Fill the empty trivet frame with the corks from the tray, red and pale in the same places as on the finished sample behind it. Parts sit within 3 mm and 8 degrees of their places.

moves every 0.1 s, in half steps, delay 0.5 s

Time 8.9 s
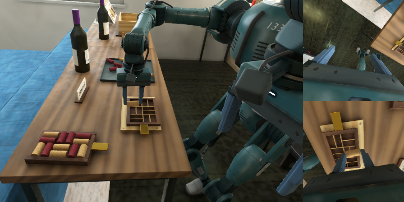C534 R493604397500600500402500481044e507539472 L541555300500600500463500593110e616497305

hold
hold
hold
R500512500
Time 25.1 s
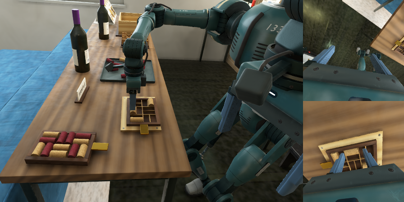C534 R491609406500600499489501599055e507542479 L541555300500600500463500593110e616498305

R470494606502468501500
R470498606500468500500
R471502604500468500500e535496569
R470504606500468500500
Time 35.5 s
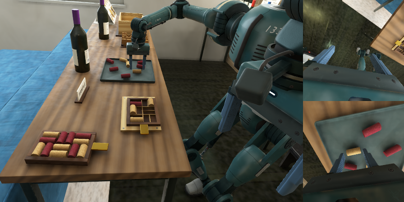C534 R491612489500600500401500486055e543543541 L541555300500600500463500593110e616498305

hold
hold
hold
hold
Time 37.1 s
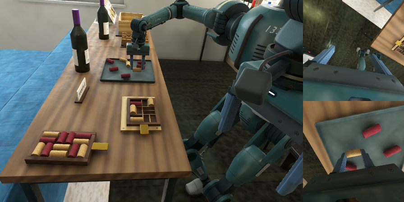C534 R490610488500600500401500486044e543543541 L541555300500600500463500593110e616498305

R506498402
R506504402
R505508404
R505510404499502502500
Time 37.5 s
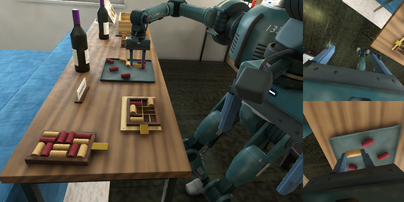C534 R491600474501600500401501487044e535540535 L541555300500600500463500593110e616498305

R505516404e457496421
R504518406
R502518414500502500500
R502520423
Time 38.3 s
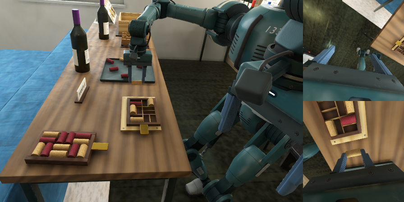C534 R493602434500600501401500489044e513538506 L541555300500600500463500593110e616499305

hold
hold
R500512500
R499524502
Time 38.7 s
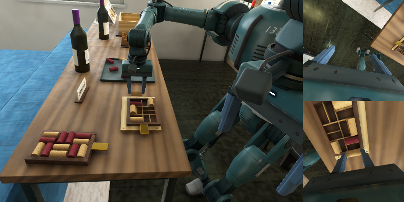C534 R493606420501600500400501491044e509540493 L541555300500600500463500593110e616499305

R499530502
R500526500
R501520498
R500514500500498500511
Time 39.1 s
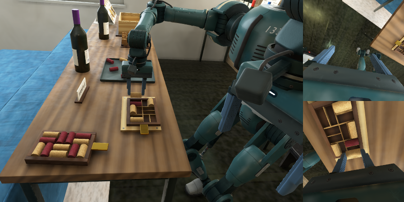C534 R493606419500600499400500491044e509541492 L541555300500600500463500593110e616499305

R500508500
hold
hold
hold
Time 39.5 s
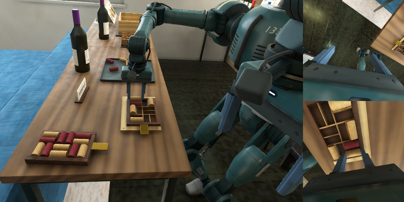C534 R493612419500600500400500491044e508543492 L541555300500600500463500593110e616499305

hold
R499482506
R495462515
R489450535500496500500
R483454556500492500500
R476464580500490500500
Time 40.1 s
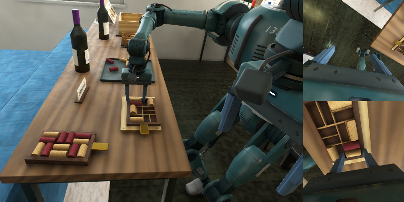C534 R493614419500600500400500490055e508544492 L541555300500600500463500593110e616499305

R470476597500488500500
R468490605501488498500e536492580
R469502608501488498500e539496575
R468512607502488501500
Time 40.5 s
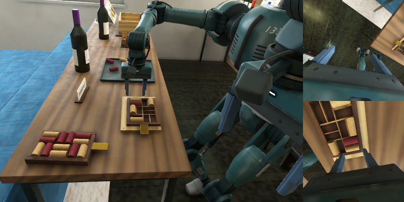C534 R492607423500600500401500489055e509541496 L541555300500600500463500593110e616499305

R468518605502488501500
R471524595500488500500
R475526583500486500500
R481524566502486501500
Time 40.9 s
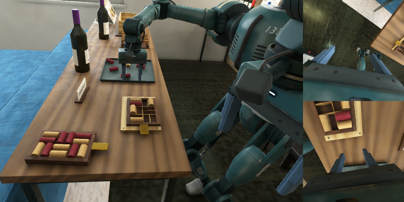C534 R487602442500600499402500481055e516539511 L541555300500600500463500593110e616499305

R486520547502488501500
R492512525
hold
hold
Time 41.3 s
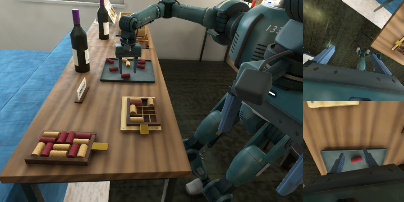C534 R480605463500600499404500472055e524541524 L541555300500600500463500593110e616498305

hold
R500512500
R500524500500498500500
R500526500
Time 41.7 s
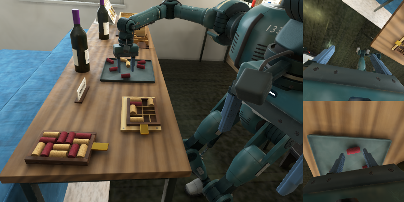C534 R477609474500600500407500464055e528542529 L541555300500600500463500593110e616498305

R501518498
R500510500
R500504500
hold
R500500500500500500486
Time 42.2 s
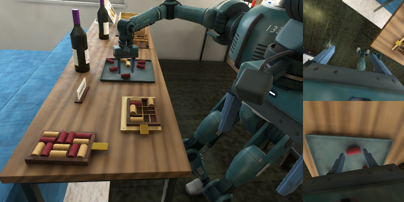C534 R477612474500600500407500464055e528543528 L541555300500600500463500593110e616498305

hold
hold
hold
hold
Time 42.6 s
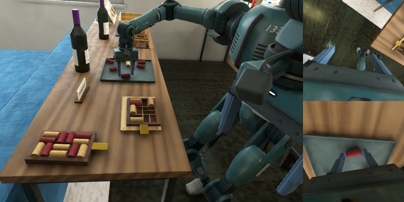C534 R477614474500600500407500464055e527544528 L541555300500600500463500593110e616498305

R500500500500500500496
hold
hold
R500482496
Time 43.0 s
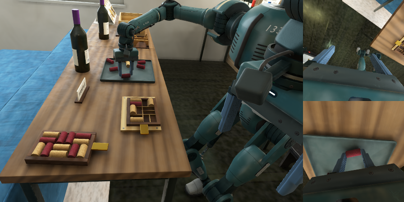C534 R477614474500600500407500464044e527544528 L541555300500600500463500593110e616498305

R504460488
R508446470500504500500
R512446448500508500500e484480479
R518452422501508498500e469478463
R524462402501508498500e462482450
R525476390500510500500e456490436
R527488386500510500500e457494430
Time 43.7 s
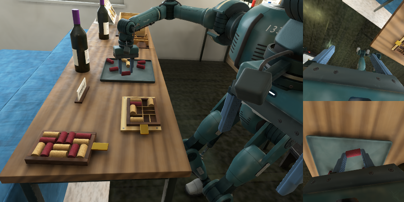C534 R478609473500600500407500464044e527543528 L541555300500600500463500593110e616498305

R527498386498510499500e458492422
R526504388498510499500
R526508388500508500500
R528512389500508500500
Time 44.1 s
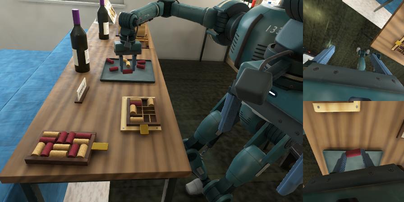C534 R482600455500600501405500470044e522539521 L541555300500600500463500593110e616498305

R526516388499510502500
R525518390497510501500
R524520401497508501500
R520520414500508500500
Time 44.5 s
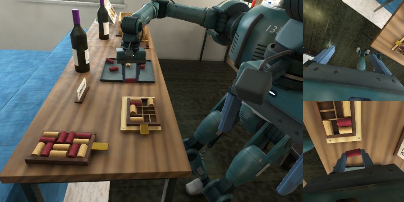C534 R487599431501600500403501477044e512537504 L541555300500600500463500593110e616498305

R516518432500510500500
R511514450500510500500
R506508474
hold
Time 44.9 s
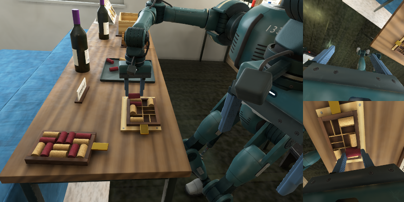C534 R493603408501600500401501484044e507539484 L541555300500600500463500593110e616498305

hold
hold
hold
R500512500
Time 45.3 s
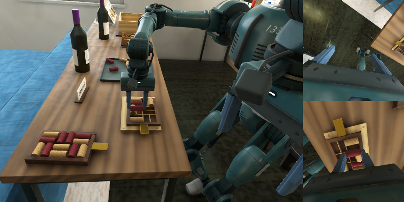C534 R496606395501600501400501490044e507542469 L541555300500600500463500593110e616498305

R500524500
R500528500
R497526501499502502500
R498520499
R500514500500500500511
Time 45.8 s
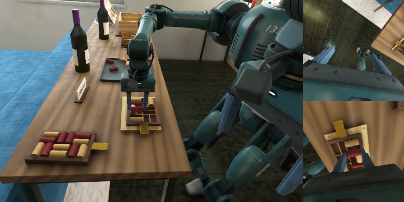C534 R496606394501600500400501491044e507542468 L541555300500600500463500593110e616498305

R500508500
hold
hold
R500500500
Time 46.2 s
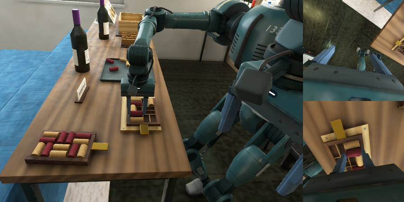C534 R496611394500600500400500491044e507544468 L541555300500600500463500593110e616498305

hold
hold
R496482507
R493464519e497474521
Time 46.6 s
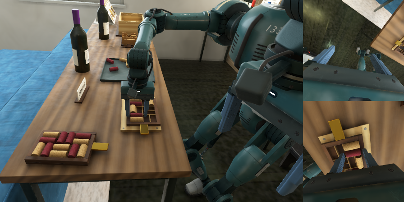C534 R496614394500600500400500491055e507546468 L541555300500600500463500593110e616498305

R485456539500496500500
R479462561500492500500
R469468581498490499500
R465476594500488500500
R462484600501488498500
R462488600501488498500
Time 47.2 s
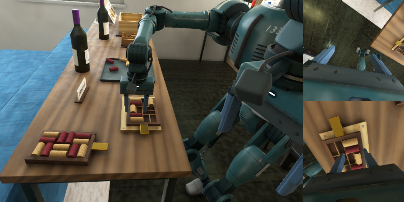C534 R495609397500600500400500491055e507543470 L541555300500600500463500593110e616498305

R461494601500488500500
R461498601502488501500
R461502601502488501500
R462504600500488500500e528494565
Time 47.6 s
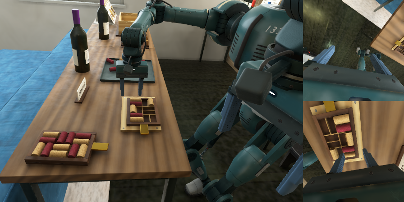C534 R488603415500600500402500483055e507539485 L541555300500600500463500593110e616498305

R461506601500488500500e527500558
R461506601500488500500e529504554
R461510601500488500500e526508546
R462512600502488501500e528504543
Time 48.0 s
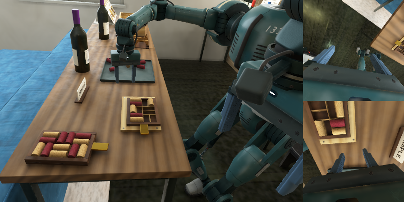C534 R480601436500600500403500474055e511539502 L541555300500600500463500593110e616498305

R462514600502488501500
R463516598500488500500
R466518592500488500500
R469516581502488501500
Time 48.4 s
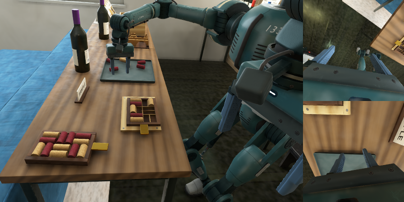C534 R472603457500600499406500465055e518540515 L541555300500600500463500593110e616498305

R475514564502488501500
R481512547500488500500
R489508526
hold
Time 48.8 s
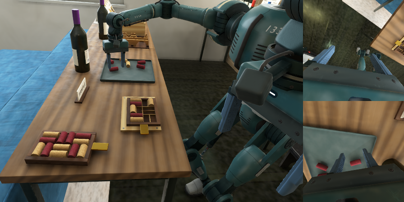C534 R464606478501600499410500457055e523541523 L541555300500600500463500593110e616498305

R500500500502500501500
hold
hold
R500512500
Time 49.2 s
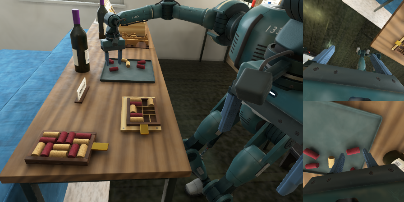C534 R459609491501600500414500450055e525543526 L541555300500600500463500593110e616498305

R503524499500498500500
R503528499
R500520500
hold
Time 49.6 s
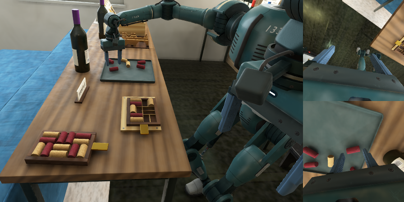C534 R459609491500600500414500449055e525543526 L541555300500600500463500593110e616498305

hold
hold
R500500500500500500486
R500502500
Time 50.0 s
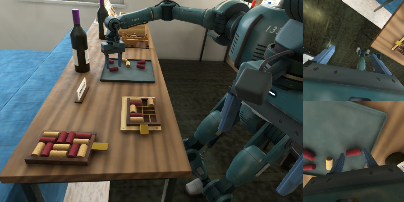C534 R460613491500600500414500449055e525544526 L541555300500600500463500593110e616498305

hold
hold
hold
R500502500500500500496
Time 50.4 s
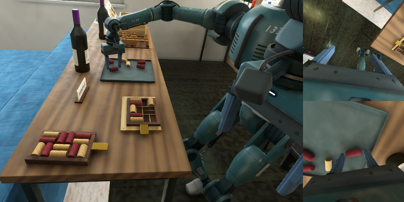C534 R460614491500600500414500449054e525544525 L541555300500600500463500593110e616498305

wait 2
R503482495
R507462490500498500500
R515446474500490500500
R527446455500478500500
R537454434500470500500e499480497
R546464420498468499500
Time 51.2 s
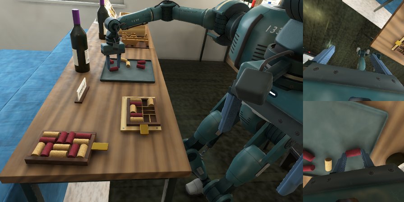C534 R460614491500600500414501449044e525544525 L541555300500600500463500593110e616498305

R551476414499466497500
R552486412501466498500
R553494410500466500500
R553500410500466500500
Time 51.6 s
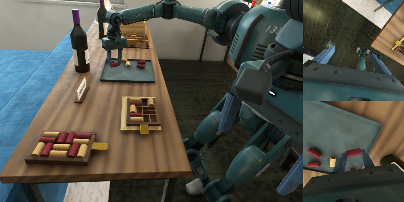C534 R463604486500600501419500442044e526542526 L541555300500600500463500593110e616498305

R553504410498464499500e476492463
R551506409498464499500
R550510411500466500500
R552514412500466500500
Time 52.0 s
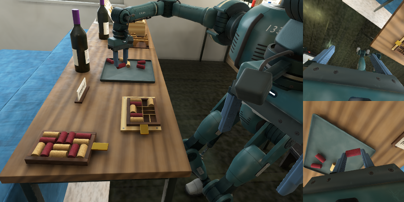C534 R473599468500600501435501424044e523539524 L541555300500600500463500593110e616498305

R552516412500466500500
R552516412498466499500
R547518418498466499500
R542520429500466500500
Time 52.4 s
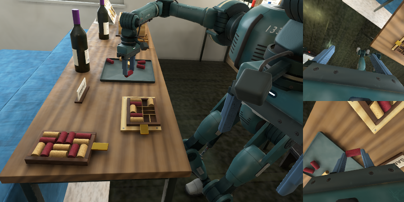C534 R484599449500600500457500410044e518538516 L541555300500600500463500593110e616498305

R533518443500466500500
R526514457500468500500e490500457
R514508476500480500500
R504502493500492500500
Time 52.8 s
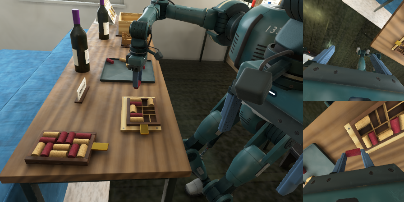C534 R495602430500600501481500402044e512539503 L541555300500600500463500593110e616498305

hold
R499498502
hold
hold
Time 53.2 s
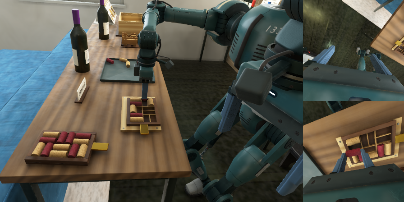C534 R502606418500600501505501400044e508541492 L541555300500600500463500593110e616498305

hold
hold
hold
R499510502
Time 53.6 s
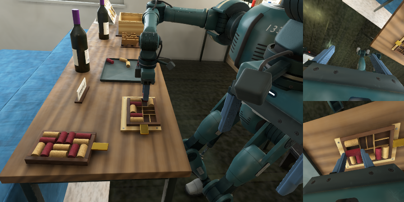C534 R503606417500600501509501400044e508541491 L541555300500600500463500593110e616498305

R499522502500498500500
R499528502
R500526500
R500520500
R500514500500500500511
R498510499
hold
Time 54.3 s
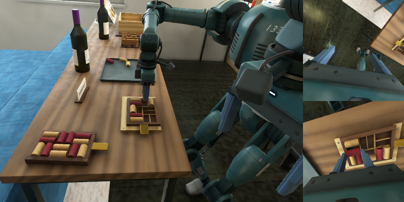C534 R503608417500600501509501400044e508542491 L541555300500600500463500593110e616498305

hold
hold
hold
R500482509
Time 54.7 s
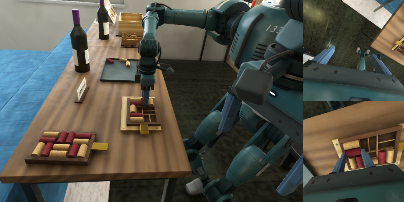C534 R503613417500600501510501400050e508544491 L541555300500600500463500593110e616498305

R499464520500502500500
R497456543500512500500
R495462564500522500500
R493470586500530500500
R492476598500534500500
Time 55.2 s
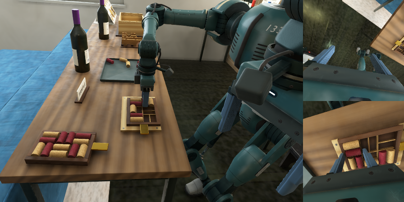C534 R503613417500600501510501400055e508544490 L541555300500600500463500593110e616498305

R493484606500536500500
R492490607500536500500
R492494607501536498500
R493498606501534498500
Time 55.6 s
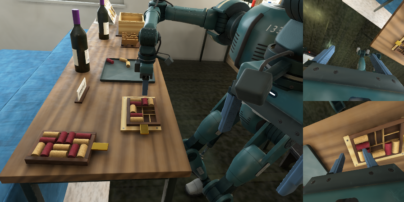C534 R502605428500600500499500400055e510540499 L541555300500600500463500593110e616498305

R493502606500534500500
R492504607500536500500
R490506606500536500500
R490508606503534499500
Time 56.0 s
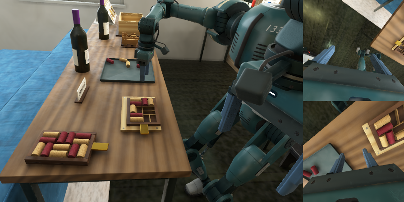C534 R500601450500600500473500404055e520540520 L541555300500600500463500593110e616498305

R492510607503534499500
R493512606500534500500
R493514606500534500500
R491516605500536500500e556508526
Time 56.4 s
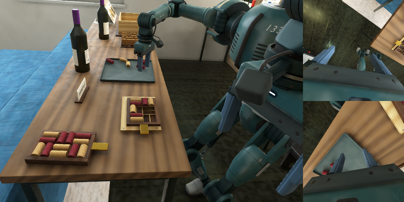C534 R499602472500600499449500414055e535541536 L541555300500600500463500593110e616498305

R493518597500536500500e548510517
R493518586502534501500e538510514 Le500504500
R495516569502534501500
R496512549500534500500
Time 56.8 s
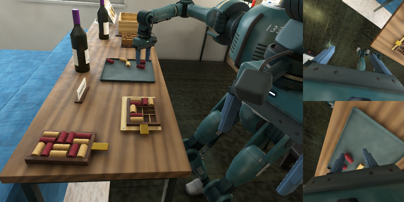C534 R497604495500600500429500430055e550542545 L541555300500600500463500593110e616498305

R497508528501522498500
hold
hold
hold
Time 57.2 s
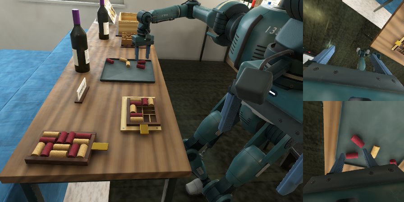C534 R496607515500600500413500450055e561544549 L541555300500600500463500593110e616499305

hold
hold
hold
R501502498
